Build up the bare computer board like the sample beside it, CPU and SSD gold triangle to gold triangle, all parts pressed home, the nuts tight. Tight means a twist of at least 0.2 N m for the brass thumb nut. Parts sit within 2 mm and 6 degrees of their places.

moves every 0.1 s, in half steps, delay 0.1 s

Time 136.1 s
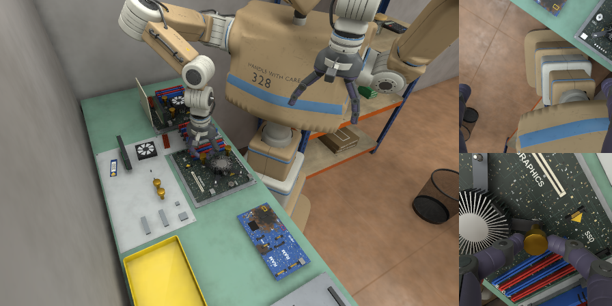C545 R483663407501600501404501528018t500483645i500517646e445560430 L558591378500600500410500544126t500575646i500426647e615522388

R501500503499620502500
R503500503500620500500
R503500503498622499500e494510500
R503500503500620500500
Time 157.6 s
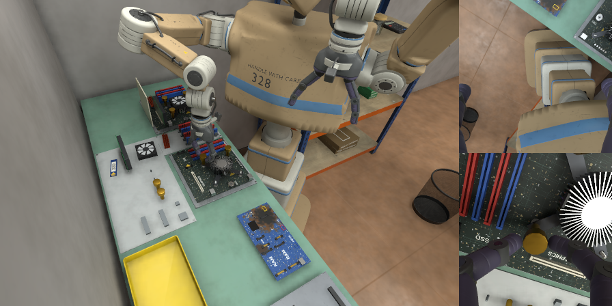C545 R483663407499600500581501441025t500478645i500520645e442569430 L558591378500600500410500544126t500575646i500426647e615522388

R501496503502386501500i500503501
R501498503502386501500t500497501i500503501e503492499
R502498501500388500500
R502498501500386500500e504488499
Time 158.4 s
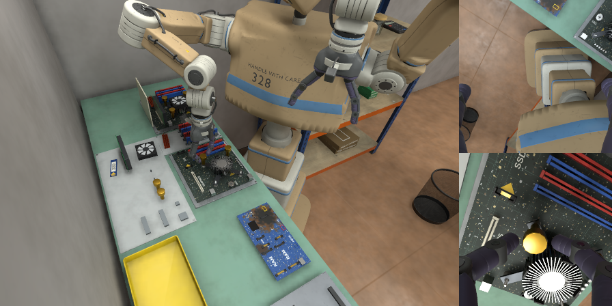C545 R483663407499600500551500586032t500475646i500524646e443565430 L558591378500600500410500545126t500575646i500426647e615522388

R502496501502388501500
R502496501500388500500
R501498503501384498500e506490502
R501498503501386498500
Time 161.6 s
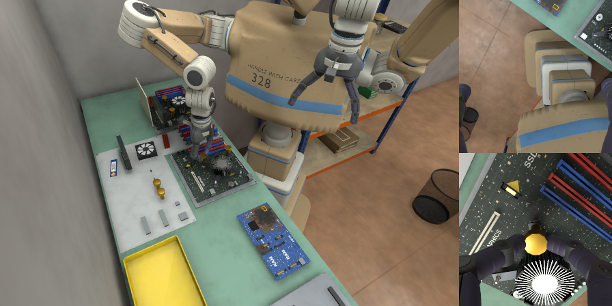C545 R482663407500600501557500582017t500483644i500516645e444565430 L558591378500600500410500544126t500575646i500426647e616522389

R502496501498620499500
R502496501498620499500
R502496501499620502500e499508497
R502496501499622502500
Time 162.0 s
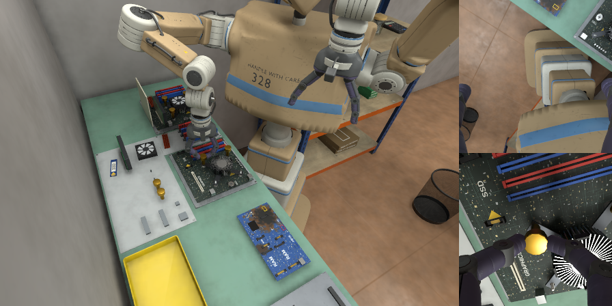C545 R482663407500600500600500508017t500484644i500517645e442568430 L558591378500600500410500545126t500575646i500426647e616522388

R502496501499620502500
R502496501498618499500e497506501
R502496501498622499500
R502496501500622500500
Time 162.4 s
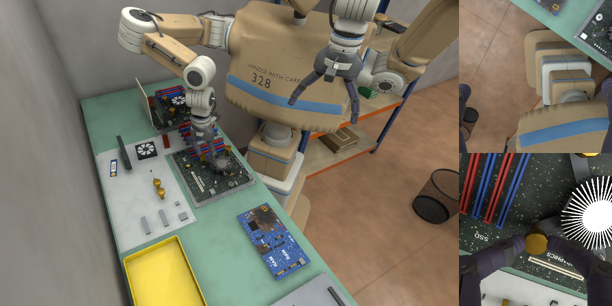C545 R483663407500600500570500428017t500483644i500517645e442569430 L558591378500600500410500544126t500575646i500426647e615522389

R502496501500612500500
R502496501499572502500
hold
hold
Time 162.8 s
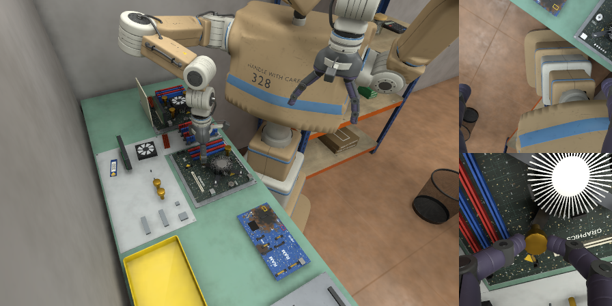C545 R483663407499600500513500401017t500483644i500516645e441571430 L558591378500600500410500544126t500575646i500426647e615522389

hold
Rt500522489i500467482
R502496501500502500500t500499500i500499500
Rt500498500i500502500
R501496503t500498500i500503500
hold
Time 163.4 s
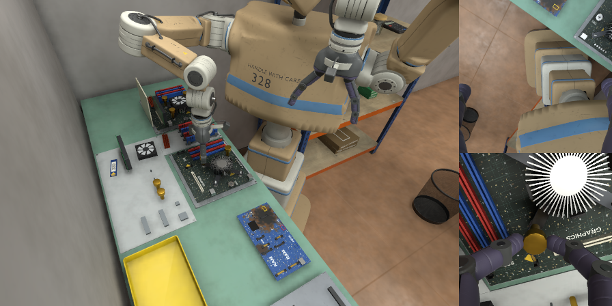C545 R483663407499600500513500401021t500480645i500518645e441571430 L558591378500600500410500544126t500575646i500426647e615522389

hold
R501490503t500495501i500504501
R501476503t500494501i500505501e500476506
R488470492500474500500t500495501i500505501e502458513
R467474477500428500500e499460518
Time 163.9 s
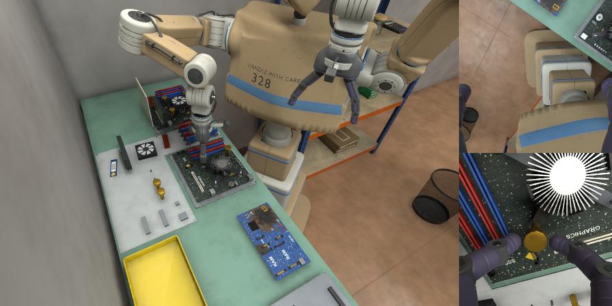C545 R483661407499600500512500401030t500476645i500522646e441569430 L558591378500600500410500544126t500575646i500426647e615522389

R451484468500396500500i500502500e492474520
R447492467502388501500e490492514
R446496465502382501500e489502509
R448498465500384500500e494500506
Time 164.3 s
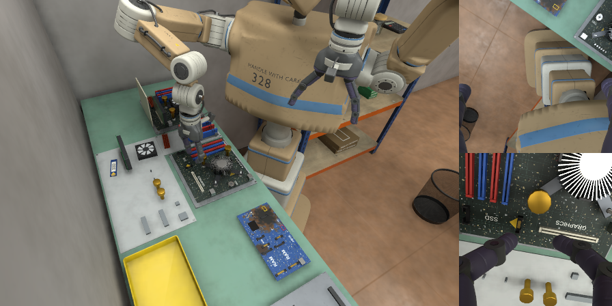C545 R474658401499600500570501428035t500474646i500525646e440563434 L558591378500600500410500544126t500575646i500426647e615522388

R448498465500384500500e499494504
R449496468500386500500e506488500
R450496466500386500500e510492495
R448496465499384502500e505506491
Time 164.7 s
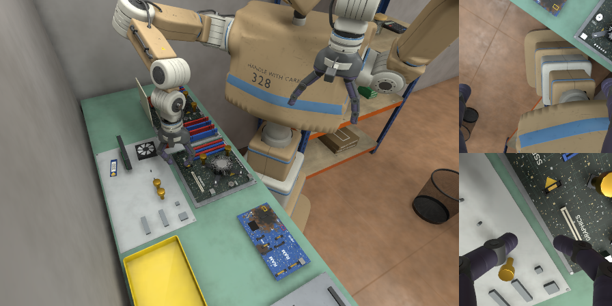C545 R462658393500600501600500504035t500474646i500526646e439562435 L558591378500600500410500544126t500575646i500426647e616522389

R448502465499384502500e502518488
R447510467500386500500e500526487
R456520472498404499500e500534485
R472528483497436501500e500534485
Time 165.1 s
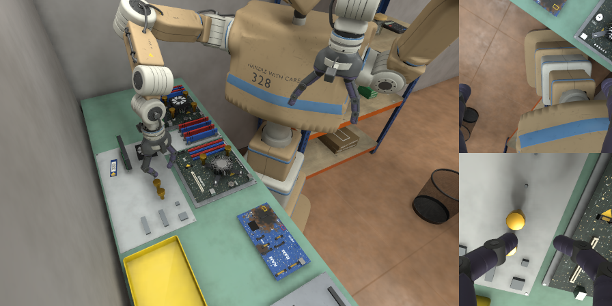C545 R451659385500600501564499577035t500474646i500526646e440565433 L558591378500600500410500545126t500575646i500426647e616522388

R487524494499466502500
R498510499499486502500
R502500501
hold
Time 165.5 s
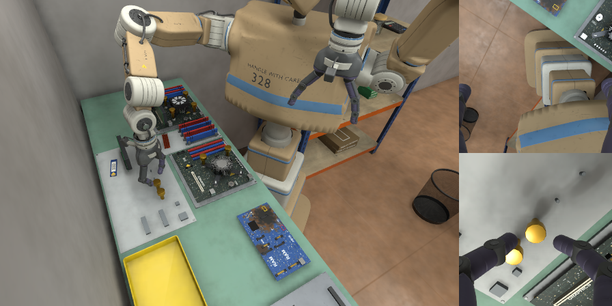C545 R447664383500600501537499593035t500474646i500526646e440569431 L558591378500600500410500544126t500575646i500426647e616522389

hold
R501508503498490499500
R501518503498482499500
R501524503498486499500e495528496
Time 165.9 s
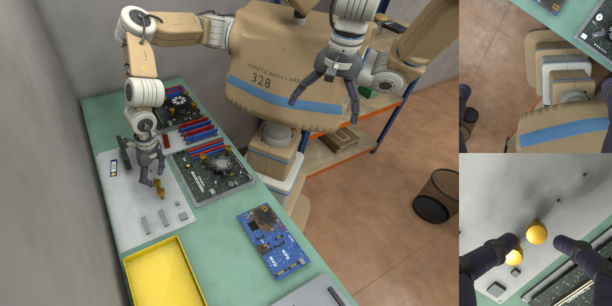C545 R447665383500600500533500595035t500474646i500526646e440570431 L558591378500600500410500544126t500575646i500426647e616522388

R501522503t500505500i500495500e495530496
R501514503t500501500i500499500
R501502503500500500500t500505499i500492498
Rt500504500i500496500
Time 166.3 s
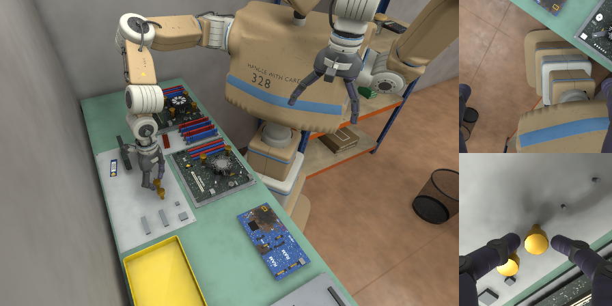C545 R447670383500600499528500596030t500477646i500523646e439574431 L558591378500600500410500544126t500575646i500426647e616522389

hold
Rt500503501i500498501
Rt500504501i500497501
Rt500501500i500499500
Rt500505498i500492497
Rt500509496i500484494
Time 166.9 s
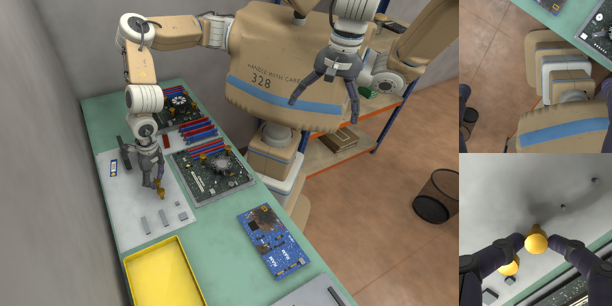C545 R447669383500600500528500596020t500482646i500519646e439574431 L558591378500600500410500544126t500575646i500426647e616522389

Rt500512495i500481492
hold
Rt500513495i500481493
Ri500482493
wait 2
R502482501
R506464502500496500500
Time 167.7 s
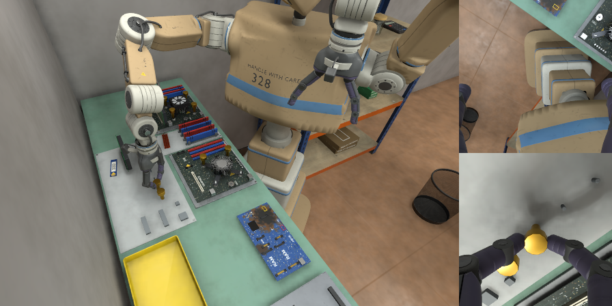C545 R446669383500600500528500596019t500482646i500518646e439574431 L558591378500600500410500544126t500575646i500426647e616522389

R520448504500474500500
R538442505500444500500
R557454505499416502500
R570470505499396502500
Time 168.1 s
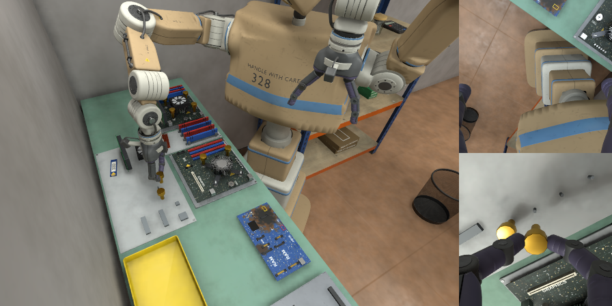C545 R452659383500600499501501600019t500482646i500518646e440567432 L558591378500600500410500544126t500575646i500426647e616522389

R578484505502384501500
R578492505502382501500
R575496507500386500500
R577496507500384500500e546476479
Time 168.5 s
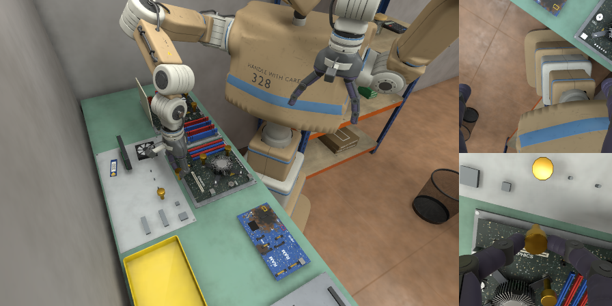C545 R468657384499600499426500567019t500482646i500518646e447561429 L558591378500600500410500544126t500575646i500426647e615522389

R574496506500386500500e551476478
R575498507500384500500
R574498506501386498500
R571500507503388499500
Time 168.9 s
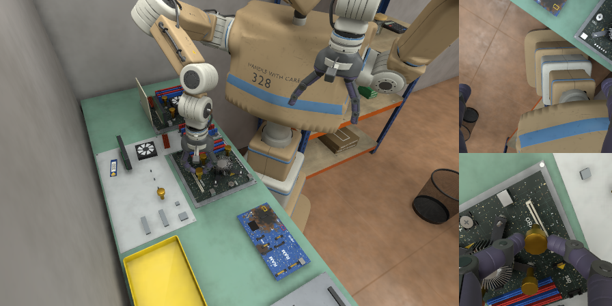C545 R483657385499600499401499489019t500482646i500518646e457556425 L558591378500600500410500544126t500575646i500426647e615522388

R557506505500412500500
R539512504500442500500
R518510503500472500500
hold
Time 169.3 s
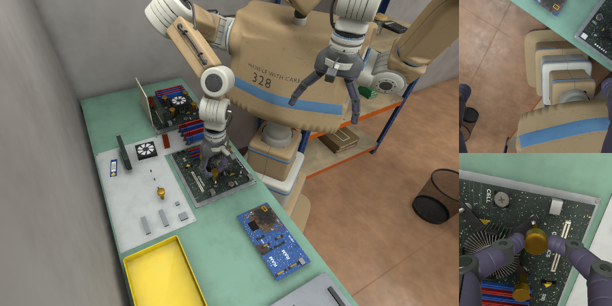C545 R494659386499600500422499438019t500482646i500518646e466555421 L559591378500600500410500544126t500575646i500426647e615522388

hold
hold
R499498502501482498500
R501498503501464498500
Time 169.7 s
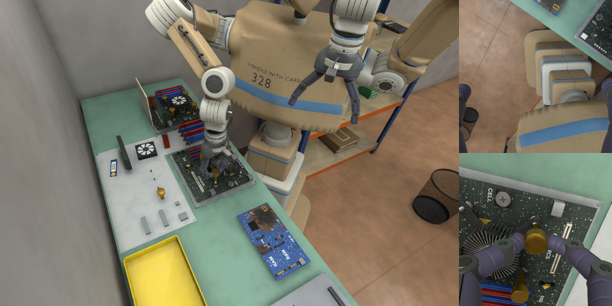C545 R494659386500600500424500436019t500482646i500518646e467555421 L558591378500600500410500544126t500575646i500426647e616522388

R501498503501458498500
R499498504500460500500
R499502504500476500500
R501506504500490500500
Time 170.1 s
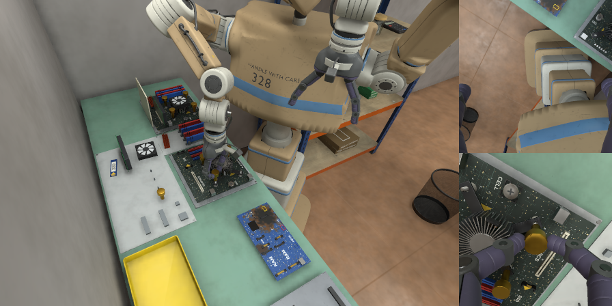C545 R494659386500600500445500417019t500482646i500518646e467554421 L558591378500600500410500544126t500575646i500426647e616522388

R501508503
R499508502
R499508502
R501506503
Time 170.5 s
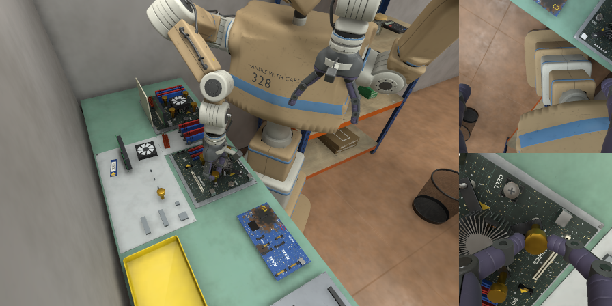C545 R494662386500600501447501415019t500482646i500518646e467555421 L558591378500600500410500544126t500575646i500426647e616522388

R501502503
hold
hold
R499500502500548500500t500518492i500474488
R499500502501598498500t500520491i500471486
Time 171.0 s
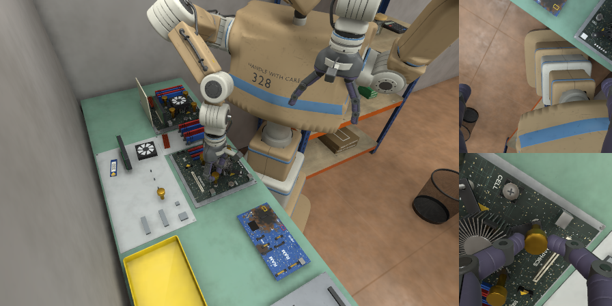C545 R494662386500600500446501416019t500482646i500518646e467556420 L558591378500600500410500544126t500575646i500426647e616522388

R499500502499618497500t500521491i500470486e480520498
R499498502500620500500
R501498504500618500500
R501500504500618500500
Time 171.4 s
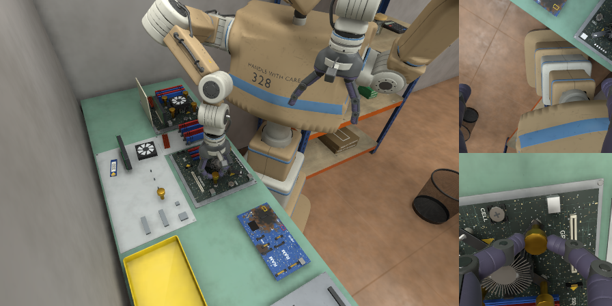C545 R494662386501600500402501478018t500483645i500517646e464559420 L558591378500600500410500544126t500575646i500426647e615522388

R501500504500620500500
R501500504502618501500
R501498504503622499500
R501500503501620498500e492520498
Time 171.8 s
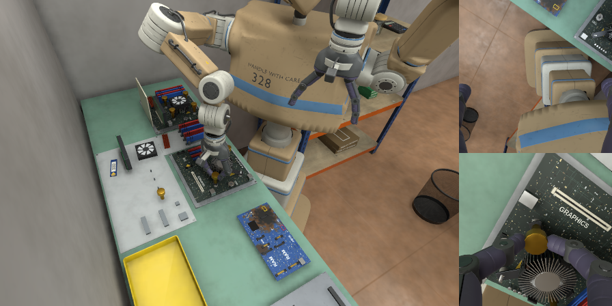C545 R494662386501600499420501560018t500483645i500517646e460564419 L558591378500600500410500544126t500575646i500426647e616522388

R501500503500618500500
R503498503500620500500
R503500503500618500500
R503500503502622501500
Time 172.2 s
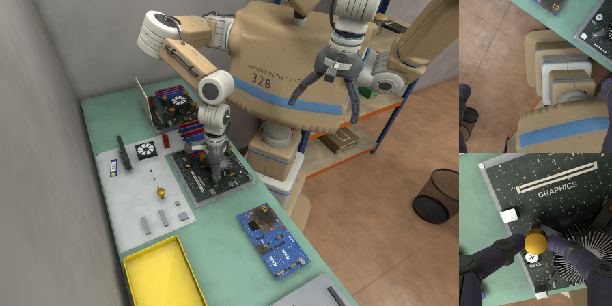C545 R494662386500600499495501600018t500483646i500517646e458568419 L558591378500600500410500544126t500575646i500426647e616522389

R503498503503620499500e503506497
R503500503500618500500
R504500501500618500500e505500497
R502498501501618498500
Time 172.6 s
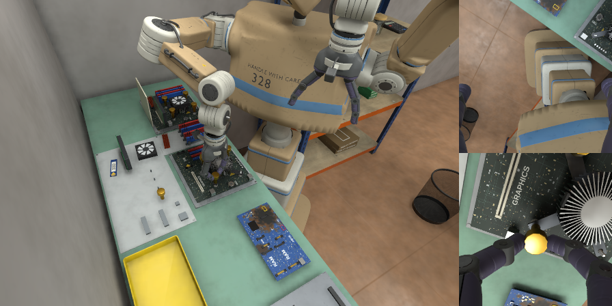C545 R494663386500600500574500567018t500483646i500517646e457571419 L558591378500600500410500544126t500575646i500426647e615522389

R502500501501618498500e503500499
R502500501500620500500e503500499
R502498501500618500500e507498498
R502500501500620500500e503502499
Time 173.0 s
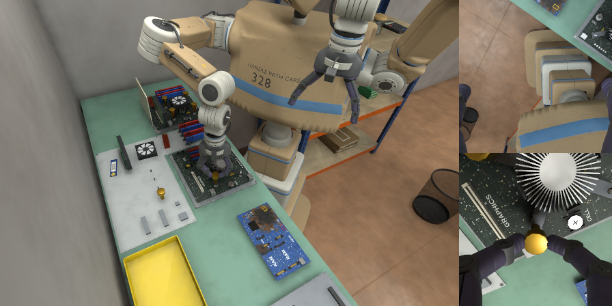C545 R494663386500600500599500487018t500483646i500517646e458571419 L558591378500600500410500545126t500575646i500426647e615522388

R502500501501620498500e503502499
R502500501501620498500e498506499
R500500500500620500500
R500498500500612500500e492516500
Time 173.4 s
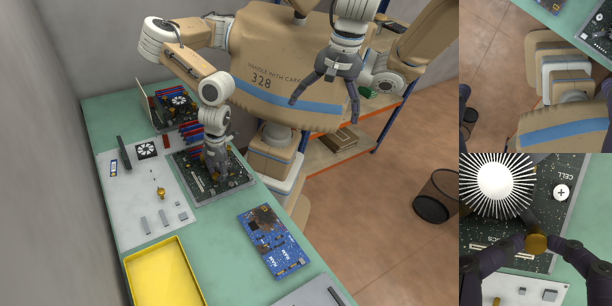C545 R494663386501600501553500415018t500483646i500517646e457571419 L558591378500600500410500544126t500575646i500426647e615522389

R499500502500572500500
hold
hold
hold
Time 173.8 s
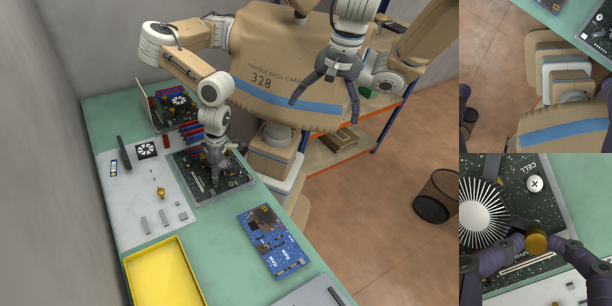C545 R494663386501600500502500400018t500483646i500517646e457573419 L558591378500600500410500544126t500575646i500426647e615522389

Rt500511496i500484494
R499498502498490499500t500499500i500499500
R499498502498462499500t500498500i500502500
R499498502499432502500t500496500i500504500
R501498503499408502500t500495500i500506500
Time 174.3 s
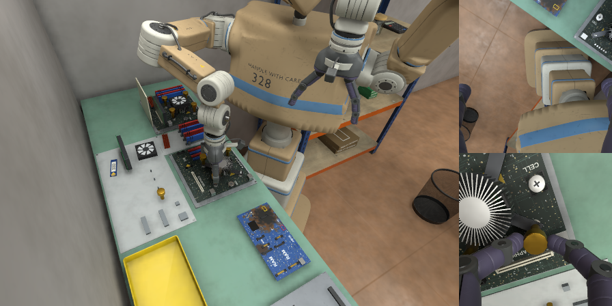C545 R494663386501600500514500401022t500481646i500519646e456573419 L558591378500600500410500544126t500575646i500426647e615522389

R501498503500390500500t500495500i500505500e510476501
R501498503500382500500
R501496503498382499500t500499500
R501496503498380499500
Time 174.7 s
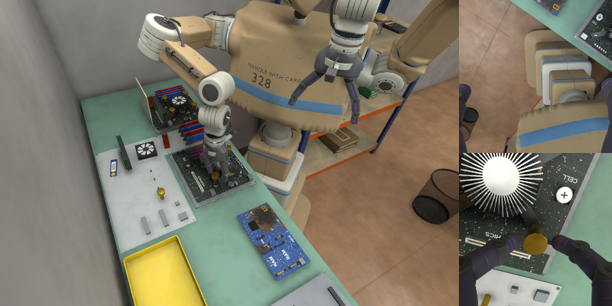C545 R494663386500600500577500437032t500475646i500524646e458569419 L558591378500600500410500544126t500575646i500426647e616522389

R499498502500380500500e512478502
R499498502500380500500
R501498503498382499500
R501498503498384499500e516476503
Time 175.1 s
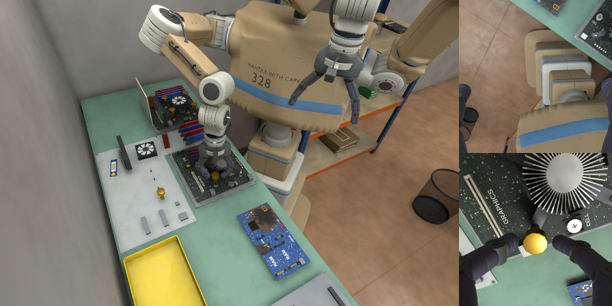C545 R494663386501600500598499519033t500475646i500525646e461564419 L558591378500600500410500544126t500575646i500426647e615522388

R499496502497384501500
R499496502499382502500
R501498503500384500500
R502498501500382500500
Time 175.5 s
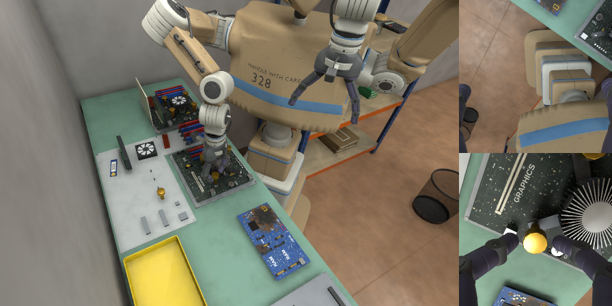C545 R494663386500600500550500587033t500475646i500525646e464559420 L558591378500600500410500544126t500575646i500426647e615522389

R501498503498382499500e506494500
R499496502498380499500e498502499
R499496502498380499500
R499498502500384500500e498504499
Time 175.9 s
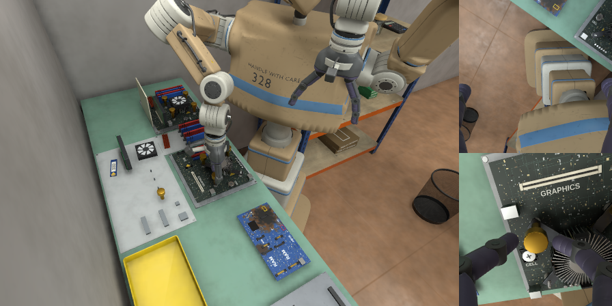C545 R494663386501600500465500594033t500475646i500525646e466557420 L558591378500600500410500544126t500575646i500426647e615522388

R499498502499382502500
R499498502498380499500e496506499
R501496503498382499500e494504500
R501498504500382500500e498502499
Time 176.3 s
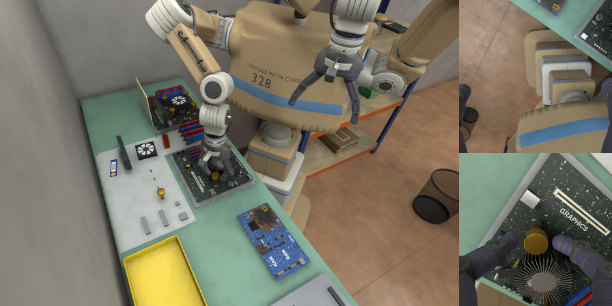C545 R494663386501600500406501535033t500475646i500525646e466557420 L558591378500600500410500544126t500575646i500426647e615522389

R499498502499384502500t500506500i500495500e504498499
R499498502498384499500t500504499i500494499
R499498502498388499500t500519493i500473489
R501498503500412500500t500504500i500496500
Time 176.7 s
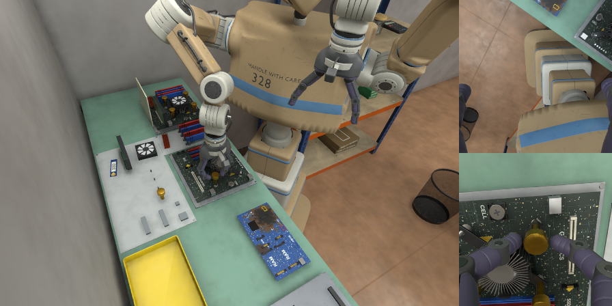C545 R494663386501600500412500453026t500479646i500521646e466557420 L558591378500600500410500544126t500575646i500426647e615522389

R501496503500456500500t500505499i500493498
R501496503500524500500t500521490i500468484
R501498503500586500500t500536477i500450462
R501498503500618500500t500540472i500447454
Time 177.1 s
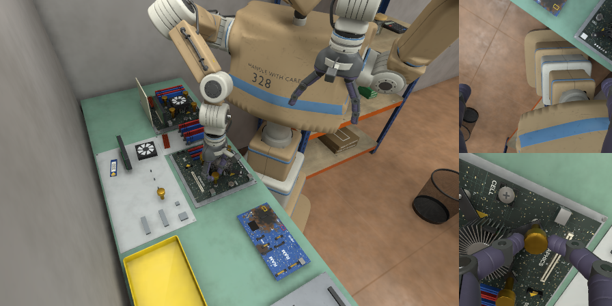C545 R494663386500600500431500428019t500482645i500518646e468555420 L558591378500600500410500544126t500575646i500426647e615522389

R499498502500624500500t500540472i500446453
R499496502500624500500
R499496502501624498500t500539473
R501496503501622498500e486520498
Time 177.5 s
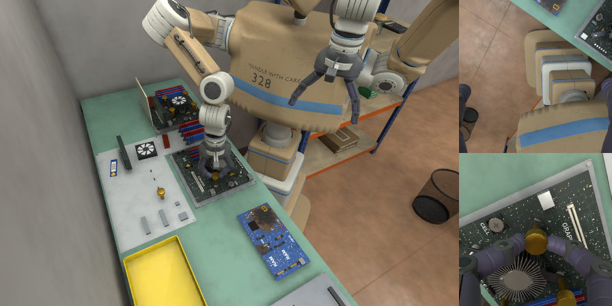C545 R494663386500600500400500507017t500484644i500517645e463560420 L558591378500600500410500544126t500575646i500426647e616522389

R501496503500622500500
R501496503500624500500
R501496503500624500500
R501496503501622498500
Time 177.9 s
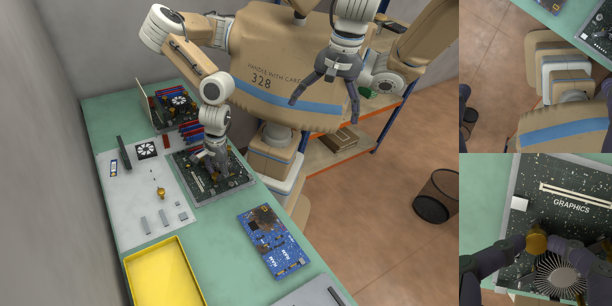C545 R494663386500600500444500583017t500484644i500517645e460565419 L558591378500600500410500544126t500575646i500426647e616522389

R501496503501622498500
R501496503500624500500e492520498
R501496503502620501500
R501496503502622501500e499510497
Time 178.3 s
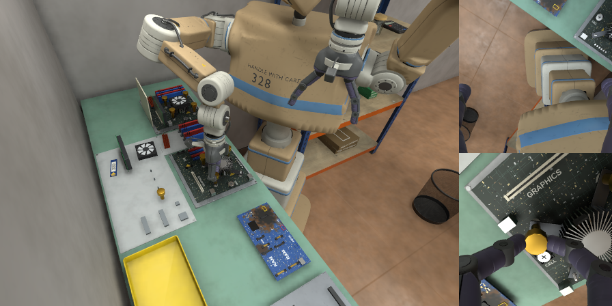C545 R494663386501600500529500596017t500484644i500517645e458570419 L558591378500600500410500544126t500575646i500426647e616522389

R501496503500622500500e498504499
R503496503500624500500e500498500
R501496503500624500500e500498500
R501496503500620500500
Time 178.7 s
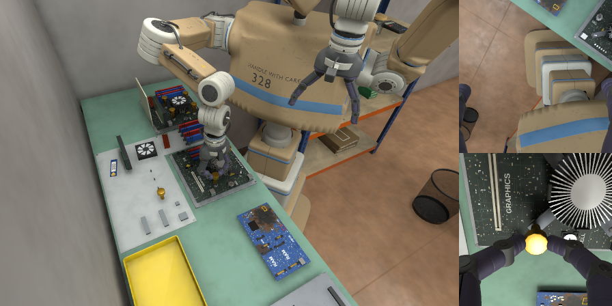C545 R494663386500600500593500537017t500484644i500517645e457571419 L558591378500600500410500544126t500575646i500426647e616522389

R502496501500624500500e503500499
R502496501501624498500
R502496501500624500500e504496499
R502496501500620500500e504496499
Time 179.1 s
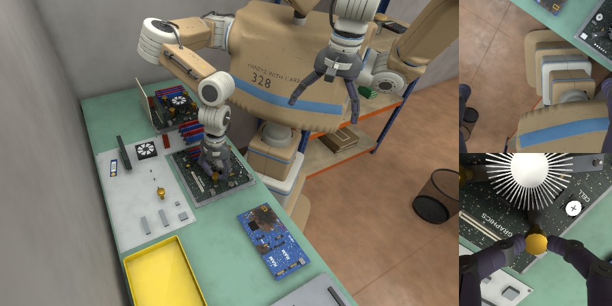C545 R494663386500600500587500450017t500484644i500517645e457572419 L558591378500600500410500544126t500575646i500426647e616522388

R502496501500620500500e502494501
R502496501501624498500
R501496503500616500500e496512499
R501496503500572500500
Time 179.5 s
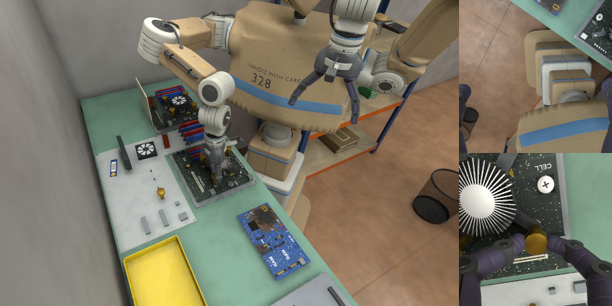C545 R494663386501600500516500401017t500484644i500517645e457572419 L558591378500600500410500544126t500575646i500426647e615522389

hold
hold
R499496502500500500500
Rt500531482i500455469
R502496501500498500500t500512495i500482493
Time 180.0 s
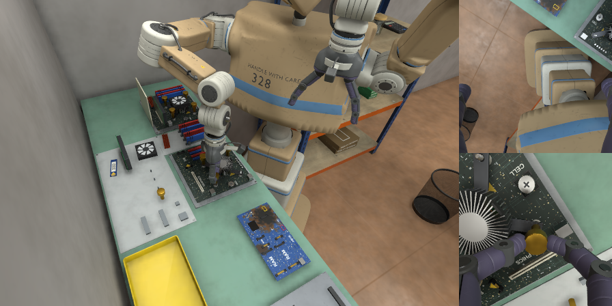C545 R494663386501600500484500401017t500484644i500517645e457573419 L558591378500600500410500544126t500575646i500426647e616522389

R502496501500492500500t500499500i500501500
R501498503500464500500t500497500i500503500
R501498503500434500500t500497500i500503500
R499498502500408500500i500502500
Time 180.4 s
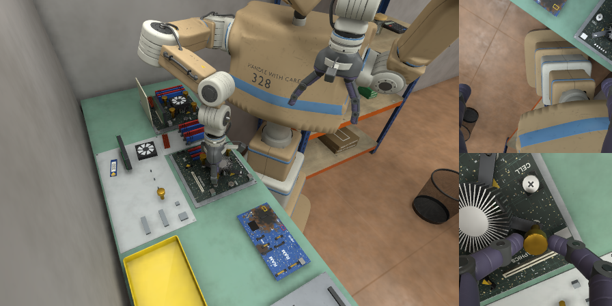C545 R494663386501600500501500400023t500480645i500520646e457573419 L558591378500600500410500544126t500575646i500426647e615522389

R499498502498394499500e510478501
R501498503498388499500
R499496502500388500500
R499496502500388500500
